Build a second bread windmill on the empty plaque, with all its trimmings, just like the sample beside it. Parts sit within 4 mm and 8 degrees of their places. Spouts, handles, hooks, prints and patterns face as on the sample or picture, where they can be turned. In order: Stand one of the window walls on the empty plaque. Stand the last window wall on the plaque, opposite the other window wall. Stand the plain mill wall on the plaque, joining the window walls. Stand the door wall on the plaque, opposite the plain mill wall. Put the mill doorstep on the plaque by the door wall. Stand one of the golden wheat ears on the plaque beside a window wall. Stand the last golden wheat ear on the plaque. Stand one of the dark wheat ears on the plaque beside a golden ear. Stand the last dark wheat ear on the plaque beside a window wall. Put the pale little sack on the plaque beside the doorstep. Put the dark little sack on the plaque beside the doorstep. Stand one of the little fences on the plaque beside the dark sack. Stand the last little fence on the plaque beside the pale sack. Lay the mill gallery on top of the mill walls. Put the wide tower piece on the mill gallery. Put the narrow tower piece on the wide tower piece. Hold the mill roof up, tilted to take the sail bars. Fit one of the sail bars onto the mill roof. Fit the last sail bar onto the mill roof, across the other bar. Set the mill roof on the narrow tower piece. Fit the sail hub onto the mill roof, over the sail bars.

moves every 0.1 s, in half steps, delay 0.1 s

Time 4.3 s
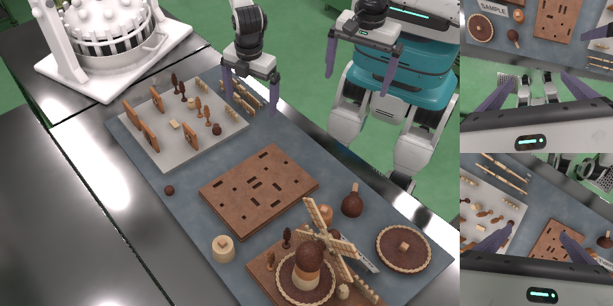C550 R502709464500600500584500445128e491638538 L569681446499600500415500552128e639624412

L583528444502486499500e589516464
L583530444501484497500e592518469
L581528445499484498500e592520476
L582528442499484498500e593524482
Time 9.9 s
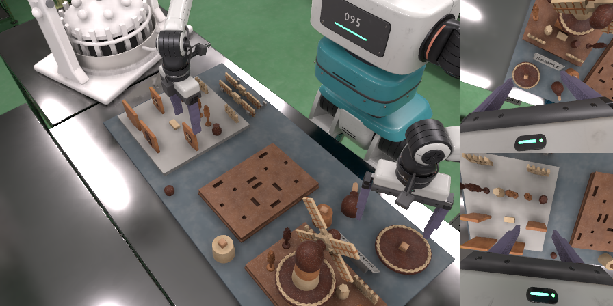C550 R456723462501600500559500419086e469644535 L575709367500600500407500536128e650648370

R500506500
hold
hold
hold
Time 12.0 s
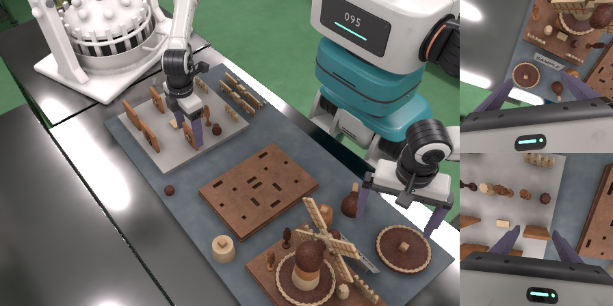C550 R456735462500600500559500420074e468648533 L575709367500600500407500536128e650648370

hold
hold
R500500500500502500496
hold
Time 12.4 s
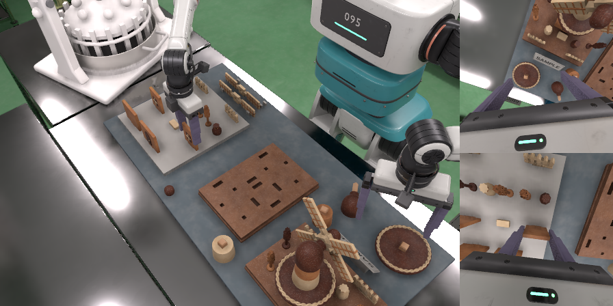C550 R456735462500600500559500419063e468648533 L575709367500600500407500536128e650648370

hold
R500488500
R501474497
R508458490
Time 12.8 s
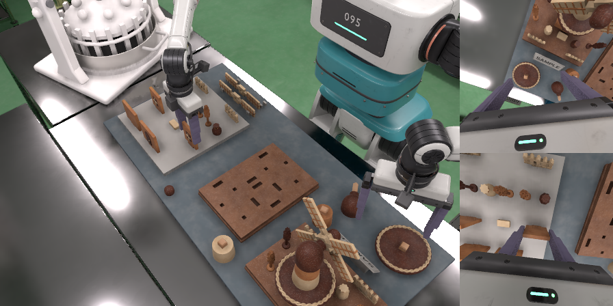C550 R456732462500600500559500419063e468647534 L575709367500600500407500536128e650648370

R517452479
R537456457500498500500
R556464435
R565474424
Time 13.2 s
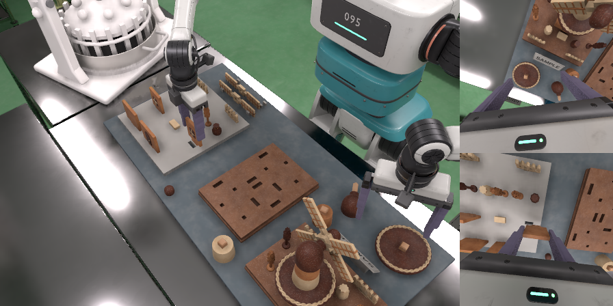C550 R464723453500600500559500420063e469643527 L575709367500600500407500536128e650648370

R568482421
R567488419e523486421
R568494421
R568498421498498501500
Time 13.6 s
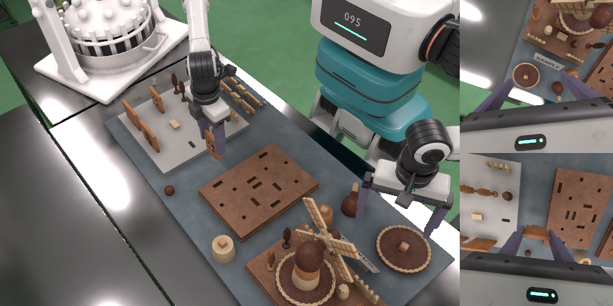C550 R479720435500600500559500419063e474640509 L575709367500600500407500536128e650648370

R569502419
R567506419
R566512422
R562520427
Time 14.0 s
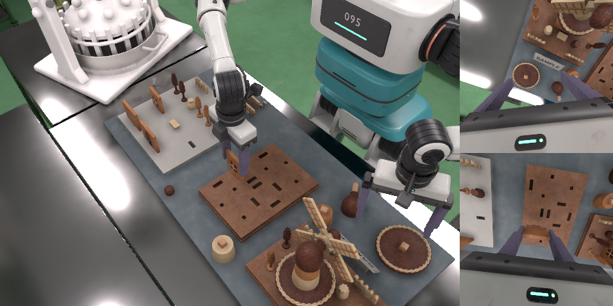C550 R494722417500600500560500420063e484643491 L575709367500600500407501536128e650648370

R555526434
R537528454
R519524478
R505514492
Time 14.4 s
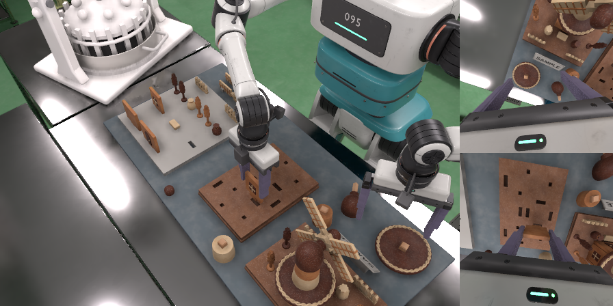C550 R503727407500600500560500420063e492648481 L575709367500600500407500536128e650648370

hold
hold
hold
R498504501500498500500
R498510501
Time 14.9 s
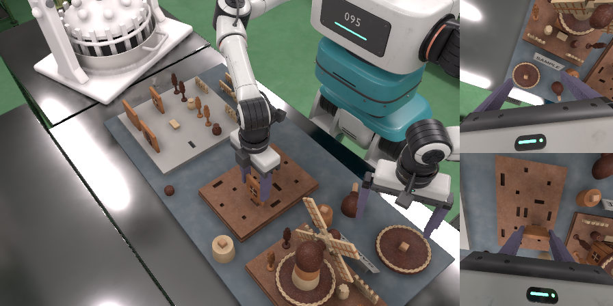C550 R503728407500600500560500420063e492648480 L575709367500600500407500536128e650648370

R498514501
R500516500
R500518500
R500516500
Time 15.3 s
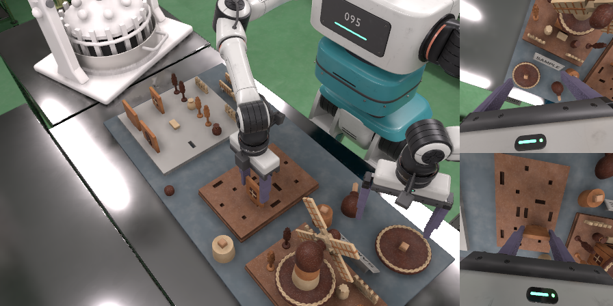C550 R502731407500600500561500421063e492650480 L575709367500600500407500536128e650648370

R500510500
hold
hold
R500500500
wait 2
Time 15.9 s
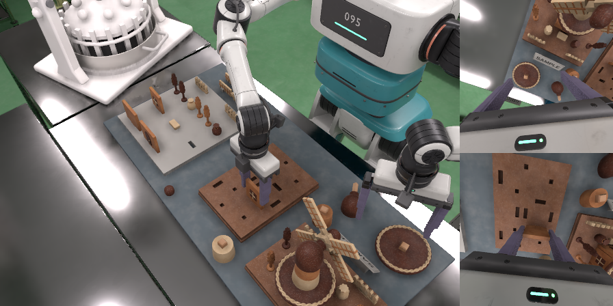C550 R502733407500600500561500421063e492651480 L575709367500600500407500536128e650648370

hold
R500500500500500500515
R500502500
hold
R503502501
hold
R500500500
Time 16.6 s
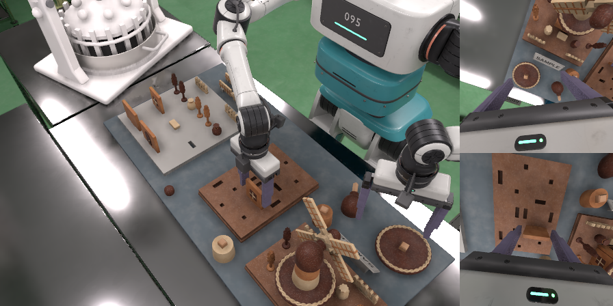C550 R503733407500600500561500421078e492651480 L575709367500600500407500536128e650648370

hold
hold
hold
hold
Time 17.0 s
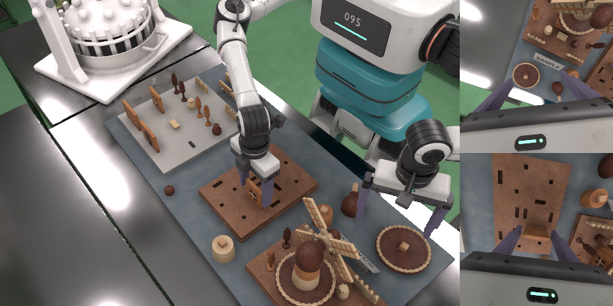C550 R503733407500600500561500421078e492651480 L575709367500600500407500536128e650648370

hold
R499500498
hold
R500500500
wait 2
R500486500
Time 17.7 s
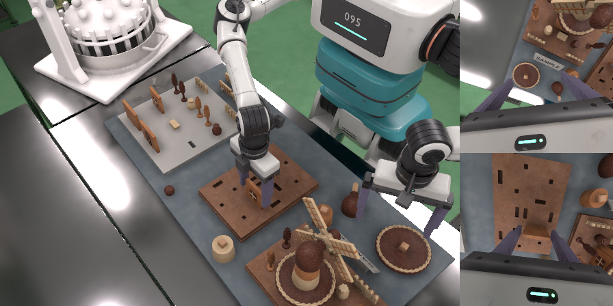C550 R502733407500600500561500421078e492651480 L575709367500600500407500536128e650648370

R498468501500500500508
R494446509
R484434523
R464446547498500501500
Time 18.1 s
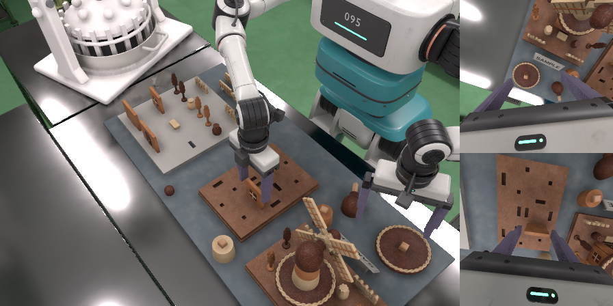C550 R501724408500600499561500421083e490645483 L575709367500600500407500536128e650648370

R447466572499502503500
R437480583498502504500
R437486586498502504500
R437490586498502504500
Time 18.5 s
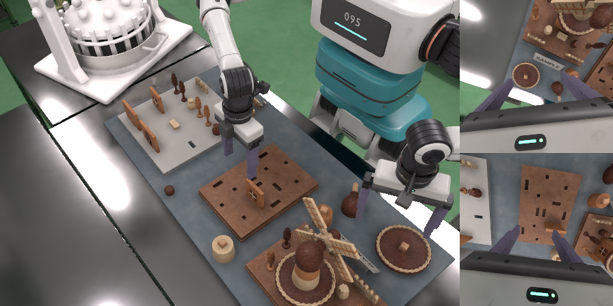C550 R490717424497600497560499420086e477640502 L575709367500600500407500536128e650648370

R436492584498500504500e466486591
R434494586498500504500e473488591
R435496587500502504500
R437498586500502504500
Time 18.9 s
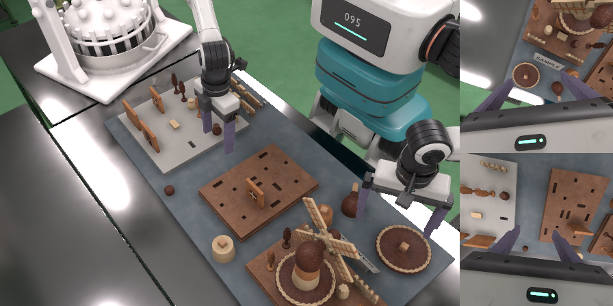C550 R475715443494600494559499420086e471638523 L575709367500600500407500536128e650649370

R436498584498502504500
R434500586498502504500
R434502586499502506500
R436504584499500506500e508506586
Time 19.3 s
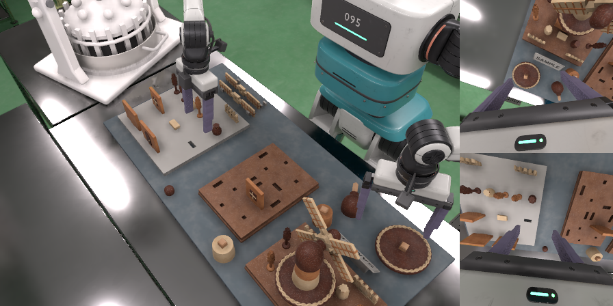C550 R461715462490599493558500419086e470640544 L575709367500600500407500536128e650649370

R436504584498500504500
R436504584498502504500
R433508584497502507500
R433512584497502507500
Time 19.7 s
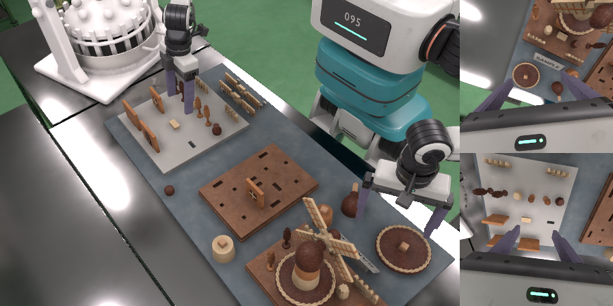C550 R447716481487599490558500418086e473643562 L575709367500600500407500536128e650648370

R434514583499502506500
R437518576498502504500
R442522569498502504500
R458526546e511504521
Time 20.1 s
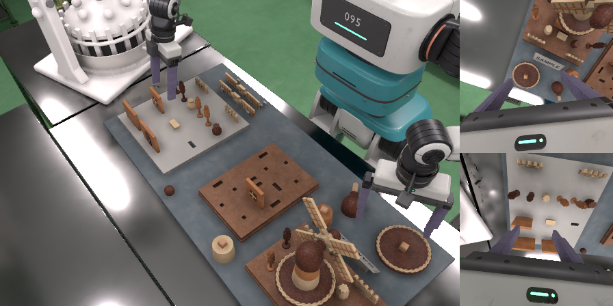C550 R433720498484598488557499418086e478648574 L575709367500600500407500536128e650648370

R476522522
R488512508
hold
hold
